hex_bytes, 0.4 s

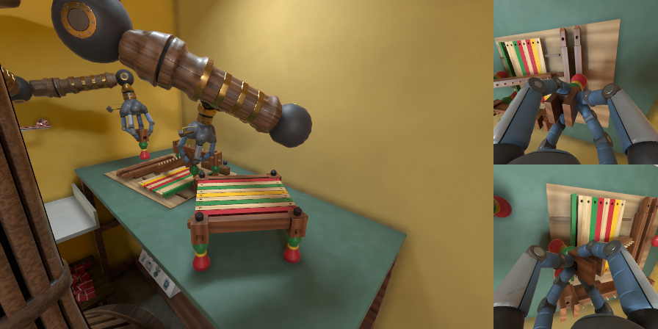R -212 365 968, -28 95 14, -17 -19 97, 27, tips 0 -19 170, 30 -13 174, -9 28 174, -12 -4 167. L -532 328 1188, 21 96 -17, -98 19 -12, 27, tips 0 14 171, 32 6 176, -10 -32 175, -10 4 169. Base. Camera 517, 1 37 93, 100 -3 0

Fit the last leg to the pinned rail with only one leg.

78978688B800800800EEF8008008008008008008008008007F77F2807800800800800800800EFB80080180D7FA7F280080D80D7F3800800800800800800
